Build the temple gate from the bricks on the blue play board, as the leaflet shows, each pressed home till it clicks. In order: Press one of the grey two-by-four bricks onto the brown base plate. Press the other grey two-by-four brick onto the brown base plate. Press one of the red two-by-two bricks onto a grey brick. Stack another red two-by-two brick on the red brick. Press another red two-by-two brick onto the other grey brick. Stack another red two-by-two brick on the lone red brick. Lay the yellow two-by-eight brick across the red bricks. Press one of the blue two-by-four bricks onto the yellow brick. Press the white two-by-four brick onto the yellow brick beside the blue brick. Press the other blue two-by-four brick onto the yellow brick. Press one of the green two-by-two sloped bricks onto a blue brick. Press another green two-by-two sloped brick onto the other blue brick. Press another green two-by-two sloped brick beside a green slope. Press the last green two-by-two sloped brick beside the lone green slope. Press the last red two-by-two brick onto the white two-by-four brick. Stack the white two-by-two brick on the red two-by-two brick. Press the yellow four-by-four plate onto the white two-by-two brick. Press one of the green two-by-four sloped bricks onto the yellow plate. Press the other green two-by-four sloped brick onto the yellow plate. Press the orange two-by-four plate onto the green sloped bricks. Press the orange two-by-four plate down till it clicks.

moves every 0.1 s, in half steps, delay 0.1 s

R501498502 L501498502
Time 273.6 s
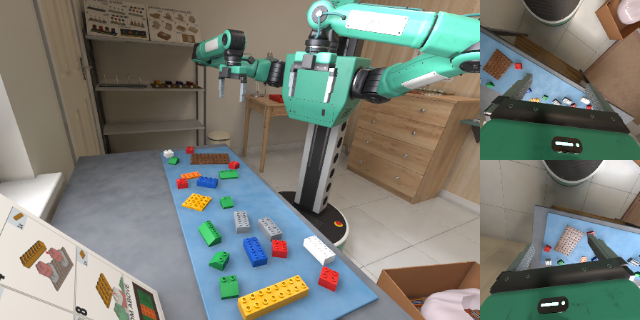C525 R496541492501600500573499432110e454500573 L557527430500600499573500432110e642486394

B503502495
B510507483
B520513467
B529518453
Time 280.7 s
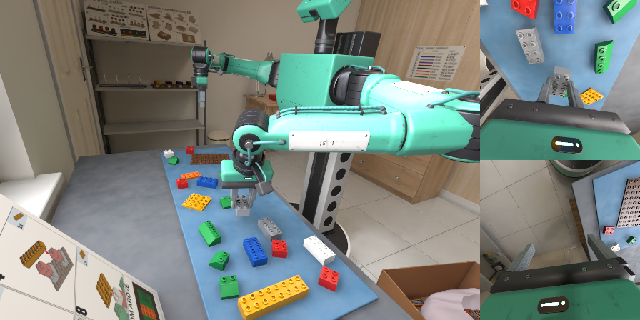C525 R458556530500600500525500403110e477511620 L509586371496597526401500485031e604522343

L479498617
L478500625500500500500
L477500624e422504513
L475500625e417502517
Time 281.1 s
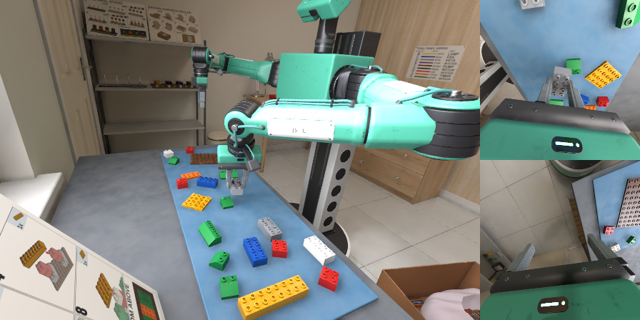C525 R458556530500600500525500403110e477511620 L505586395496597526401500485031e592523344

L477500624500498500500e412504523
L478500625e408504528
L477500624
L477500624
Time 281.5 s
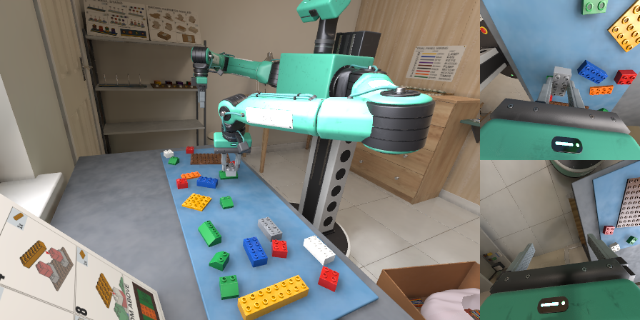C525 R458556530500600500525500403110e477512619 L499586423496597525401500484031e573523349

L478498623
L479500620e405504559
L479500613
L483502590
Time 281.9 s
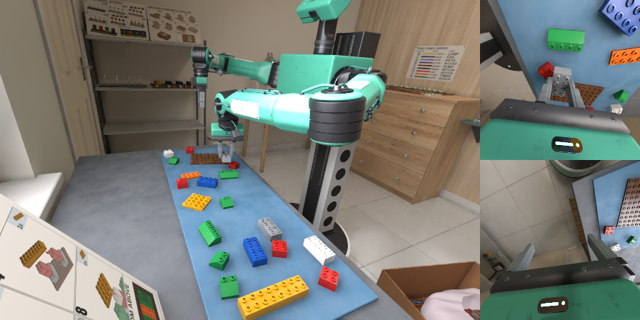C525 R458556530500600500525500403110e477511619 L494587451496597525401501484031e551525361

L490506564501498502500
L494512535
L500520514
L502516503
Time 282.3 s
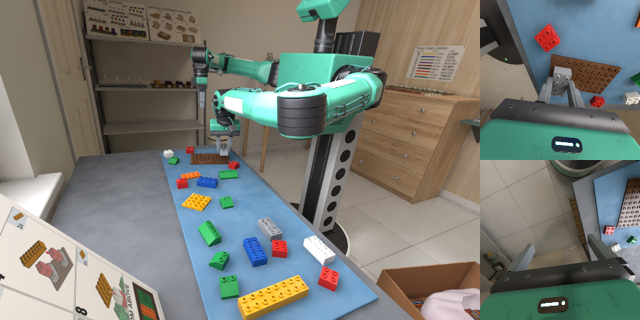C525 R458556530500600500525500403110e477511620 L491588466496597526401500483031e539527371

hold
hold
hold
hold
hold
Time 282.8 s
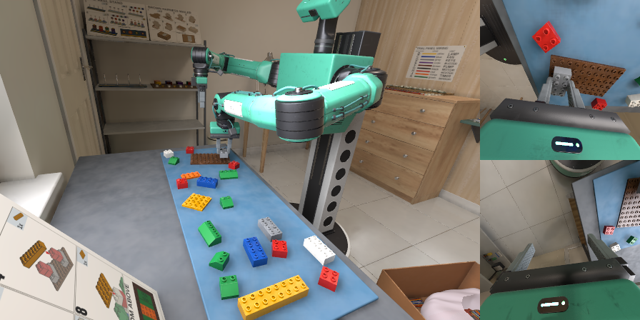C525 R458556530500600500525500403110e477511620 L491591467496596526401500483031e539528371

L503498498
hold
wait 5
L498502501
L496504505
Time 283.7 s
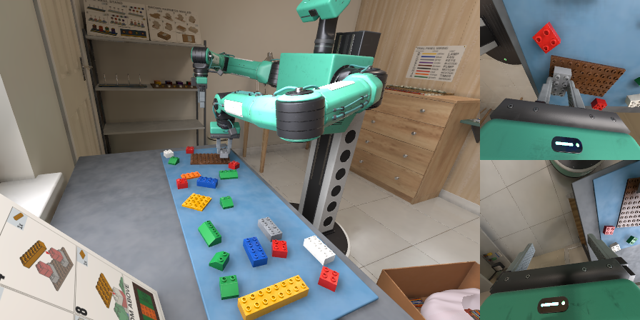C525 R458556530500600500525500403110e477511620 L491591466496596526401500483031e539528371

L496506505
L496506505503500501500
L498508504
L500510500
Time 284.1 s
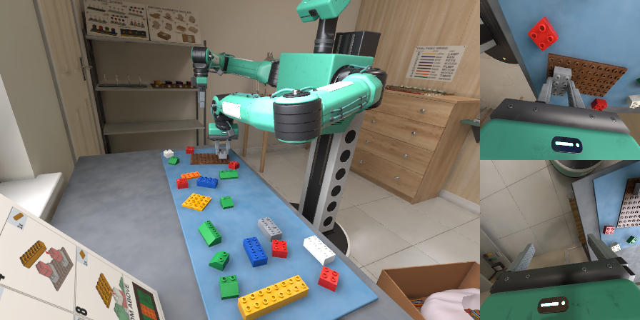C525 R458556530500600500525500403110e477511620 L490592468496596527401500483031e538529372

L503508498
L503506498
hold
L502500499
L501500502
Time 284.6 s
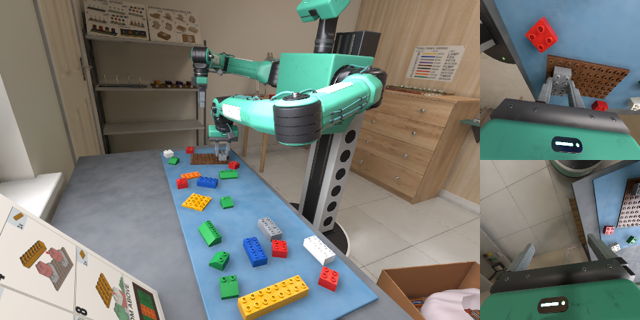C525 R458556530500600500525500403110e477511620 L490594468495596527401500483031e538531372

R502498499
L500500500
L499500498
L501500497
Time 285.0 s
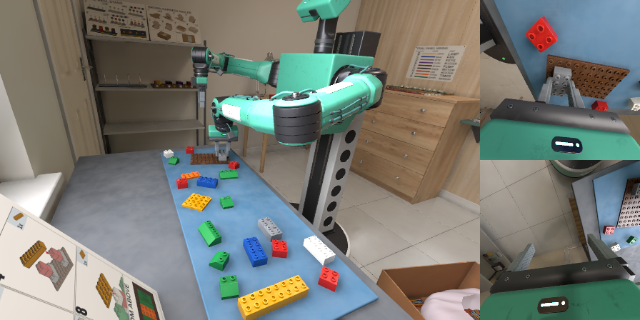C525 R458556530500600500525500403110e477511620 L489594468496596527401500483031e538531372

L504500495
L505500497
L507500500e498496501
L504500502e495492503
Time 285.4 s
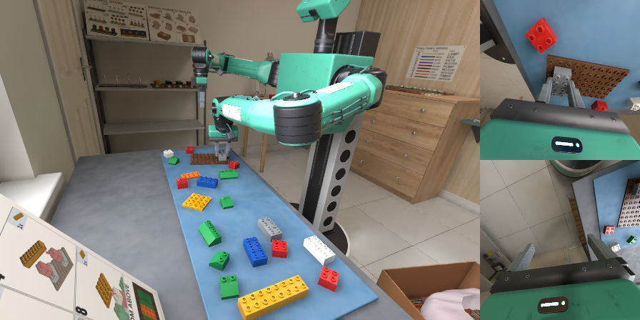C525 R458556530500600500525500403110e477511620 L489594467495596527401500483031e539531372

Le494498506
L501502502
L502508499
L502516496
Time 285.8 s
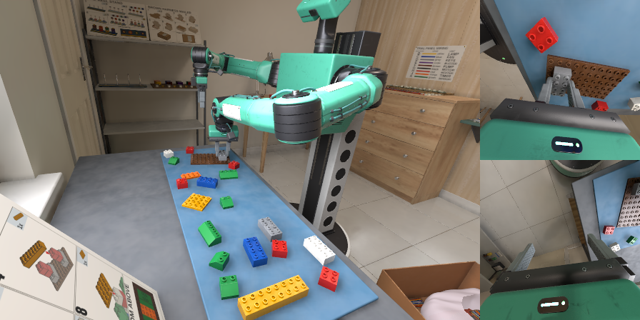C525 R458556530500600500525500403110e477511620 L490594468495596527401500483031e538530372

L502526496
L502526496
hold
hold
L503510498
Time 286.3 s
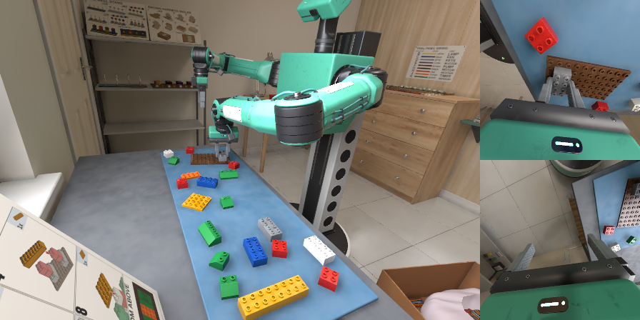C525 R458556530500600500525500403110e477511619 L490595468495596528401500483031e539531372

L503502498500500500500
L502498499
L502498499500500500511
hold
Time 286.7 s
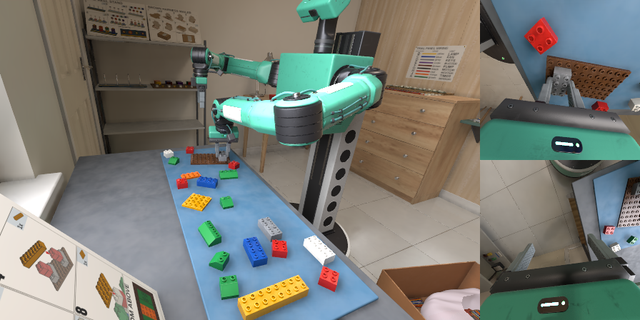C525 R458556530500600500525500403110e477511619 L490595468495596528401500483031e539531372

hold
hold
L503496501
L503480501
L503464498
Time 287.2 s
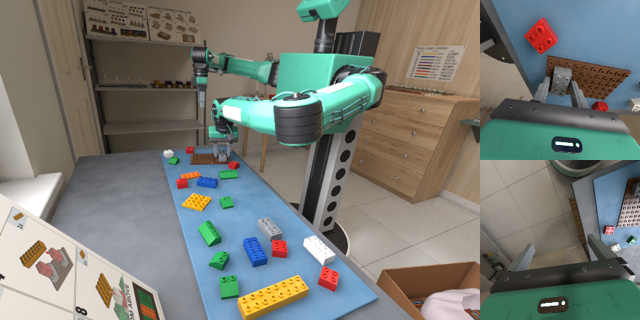C525 R458556530500600500525500403110e477511620 L490595468495596528401500483042e539531372

L506460487498500501500
L513464472497498499500
L521476448497496499500
L528490423494494499503e552482456
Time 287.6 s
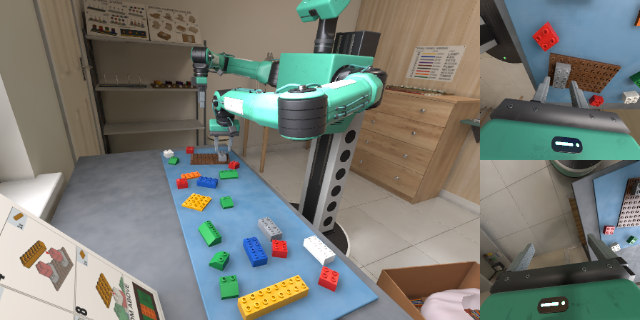C525 R458556530500600500525500403110e477511620 L491587465495596527402500482042e541526369

L538496402492494498500e570484446
L542498390492492498500e587484440
L545498384493492497500
L544498382491492497500
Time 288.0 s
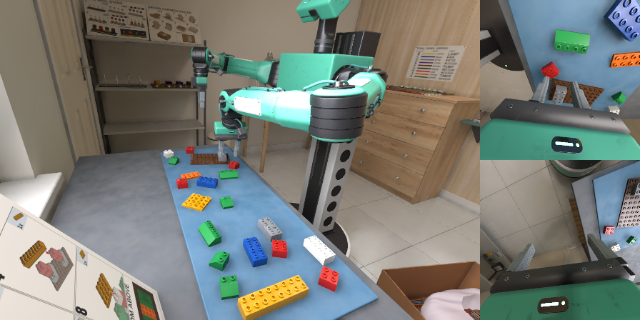C525 R458556530500600500525500403110e477511620 L498586444494597521403499477045e556523357

L544498382491492497500
L544498382491492497500
Re498498497 L544498382491492497500e597486472
L545498384491492497500e595488477
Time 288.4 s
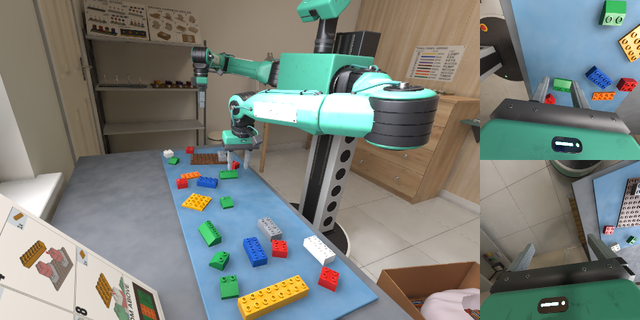C525 R458556530500600500525500403110e477511620 L507586418495599515404500471045e579521347

L545498384491492497500e590490483
L544498382491492497500
L542498383491490497500
L543498385491490497500
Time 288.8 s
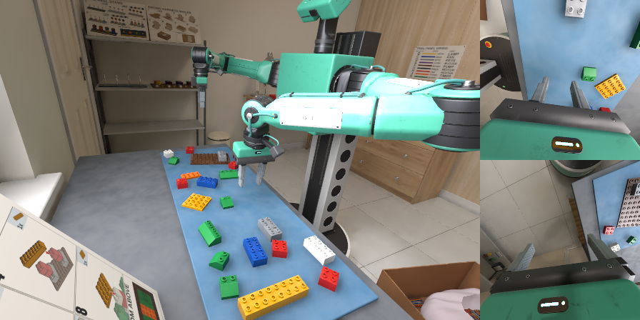C525 R458556530500600500525500403110e477511620 L517585391497600508406500465045e601519343

L542498393491492497500
L537498404492494496500
L528498426493496497500
L519498453496496498500
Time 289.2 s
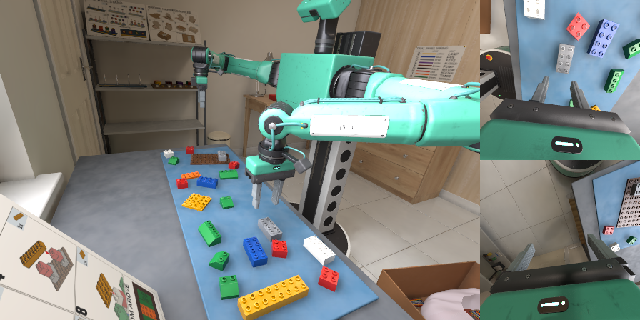C525 R458556530500600500525500403110e477511620 L525585367499600502409500459045e616519343

L510498479
hold
L500498500
Le494494499
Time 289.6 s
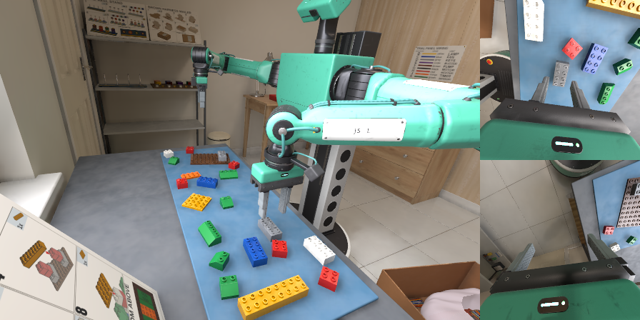C525 R458556530500600500525500403110e477511620 L528585360500600501409500458045e620519344

hold
L501498502498500501500
hold
hold
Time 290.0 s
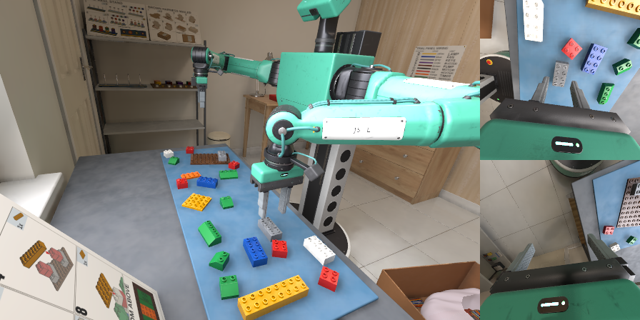C525 R458556530500600500525500403110e477510620 L528585360500600500409500458045e619518344

hold
hold
L501498502
L499498503
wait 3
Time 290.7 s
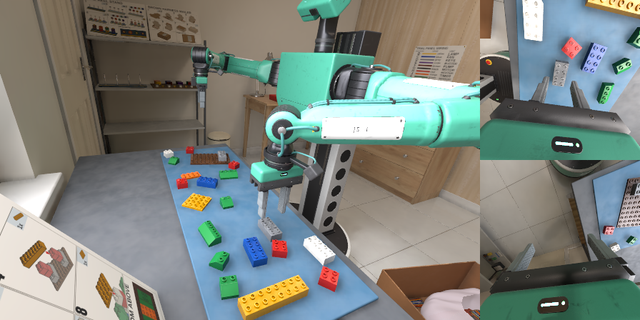C525 R458556530500600500525500403110e477510620 L527585360500600500409500458045e619518344

L501512502
L501526502
L501536502
L501542502
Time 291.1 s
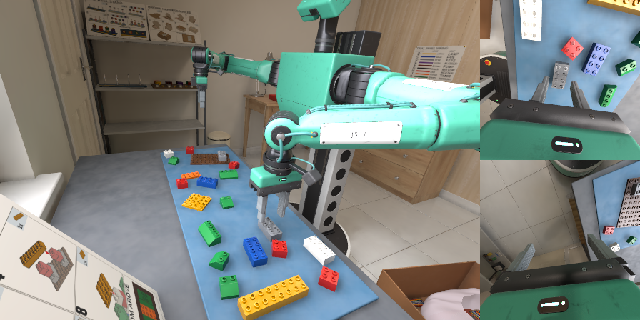C525 R458556530500600500525500403110e477510620 L527589360500600500409500458045e619519343

L501538502
L501528502500500500500
L503514501
L503502501500500500474
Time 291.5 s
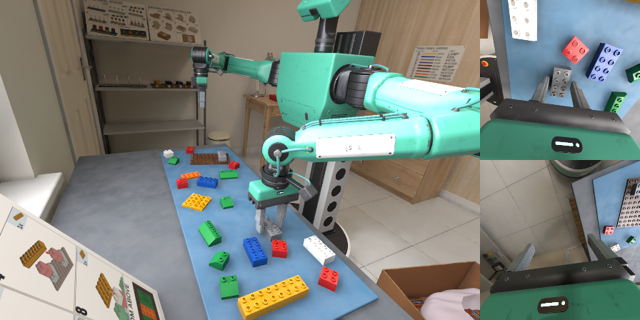C525 R458556530500600500525500403110e477510620 L527597361500600500409500458045e617521343

hold
hold
hold
L500496500
L500480500
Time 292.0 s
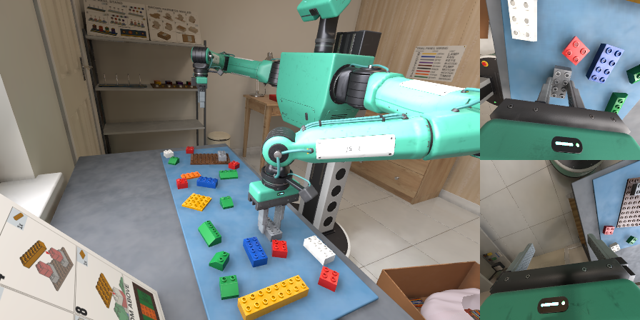C525 R458556530500600500525500403110e477510620 L527597361500600500409500458031e617521343

L499462503
L498454508
L494454516
L482468531500502500500e473488496
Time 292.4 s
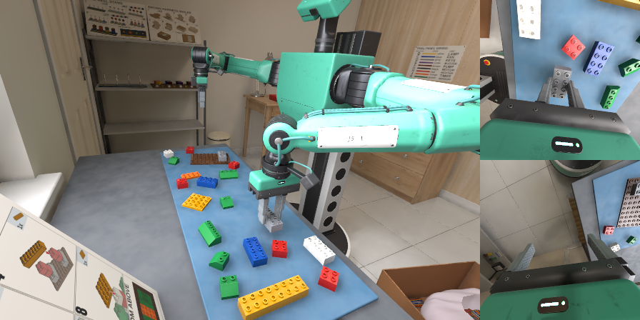C525 R458556530500600500525500403110e477510620 L527589362500600500409500458031e618520343

L471484550500504500500e453492495
L458494574500506500500e431498498
L447498590500508500500e412500501
L441498599500508500500e400498504
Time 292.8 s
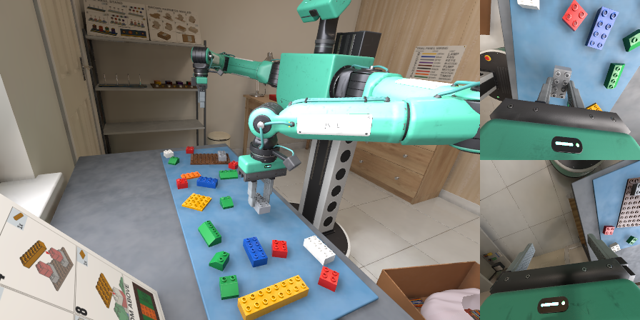C525 R458556530500600500525500403110e477511620 L519586375500600500408500461031e609518343

L441500602501508502500e394500510
L439500603501508502500e391502517
L441500602501508502500e390504525
L441500602500506500500e392504533
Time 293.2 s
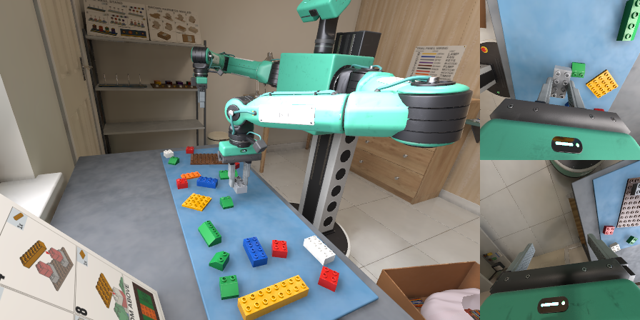C525 R458556530500600500525500403110e477511619 L505587397500600500406500467031e586518345

L441500602500506500500e390502540
L441500602501508502500
L439500600501508502500
L439500600501508502500
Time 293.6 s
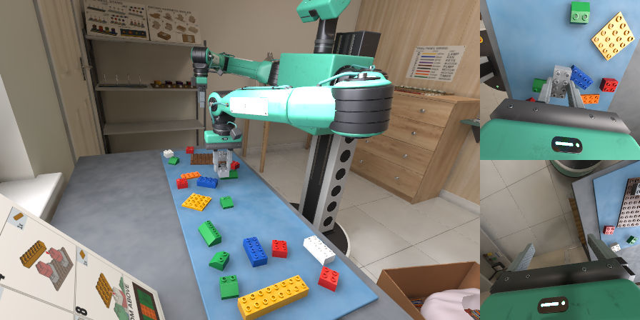C525 R458556530500600500525500403110e477511620 L492587421500600500404500472031e561519354

L439500603501508502500e402506570
L441498602501508502500e407500576
L441498599499508503500
L443500595499506503500
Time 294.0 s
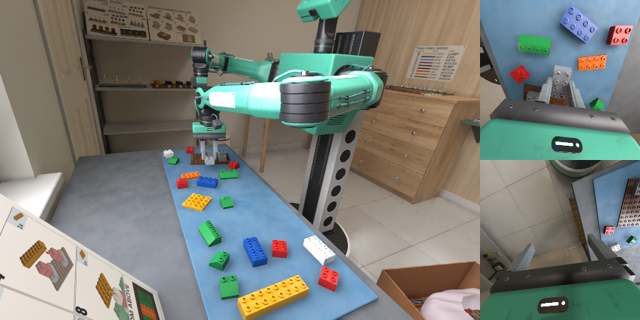C525 R458556530500600500525500403110e477511620 L478587444500600500402500478031e540520370

L447500590501506502500
L460502570501506502500
L472504548501504502500e466506549
L485512524e483506526
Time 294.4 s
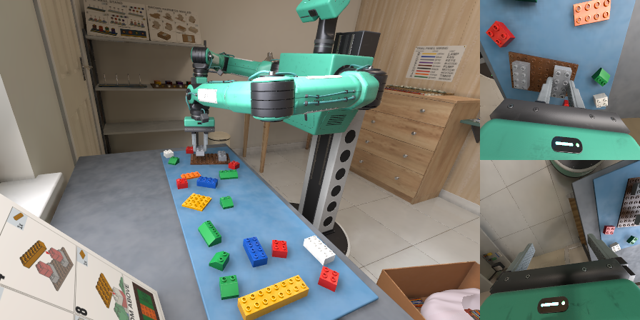C525 R458556530500600500525500403110e477511620 L467588462500600500402500483031e525522386

L495520511e493510512
L501516502
hold
hold
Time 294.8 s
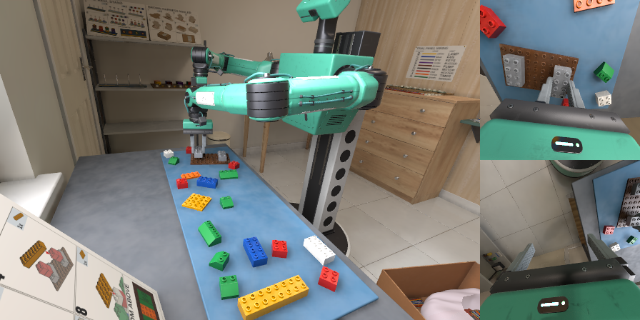C525 R458556530500600500525500403110e477511619 L466591464499600501401500483031e523523390

hold
hold
hold
L503498498
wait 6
L502510499
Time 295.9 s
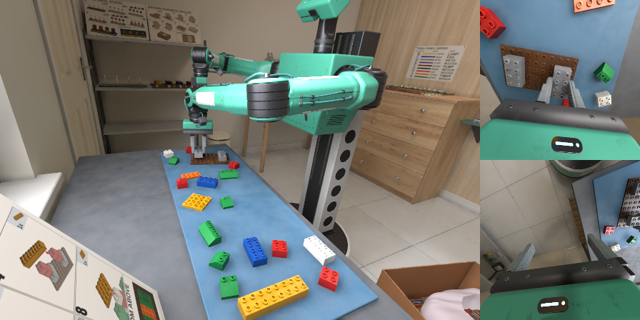C525 R458556530500600500525500403110e477511620 L466591464499600501401500483031e523523390

L502520499499500498500
L503516501
L503508501
hold
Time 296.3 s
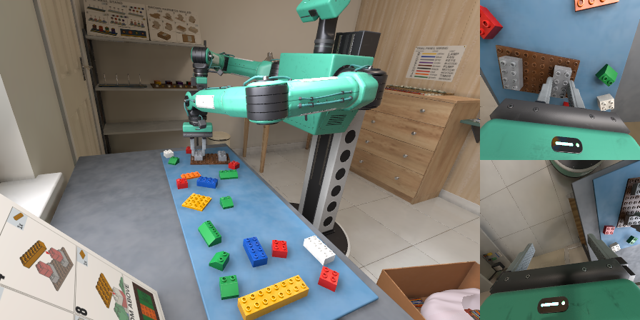C525 R458556530500600500525500403110e477511620 L466595464500600500401500483031e523525391

hold
L503500501
L501500502
L500500500
L499500498
L502500496
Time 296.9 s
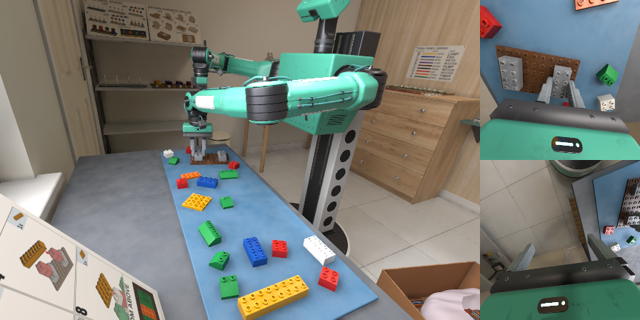C525 R458556530500600500525500403110e477511619 L466595464500600500401500483031e523525391

L504500495
L508500497
L507500500
L504500502
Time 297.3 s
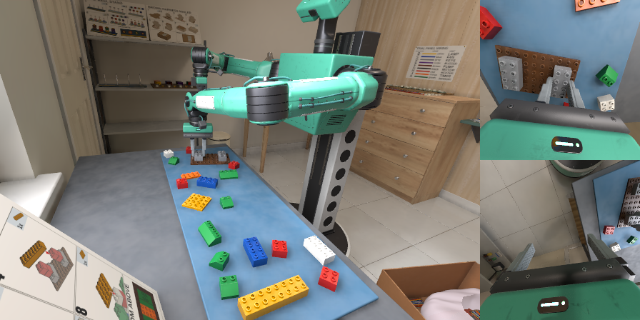C525 R458556530500600500525500403110e477511620 L466595464500600500401500483031e523525390

L501500502
L501504502
L502508499
L503516498
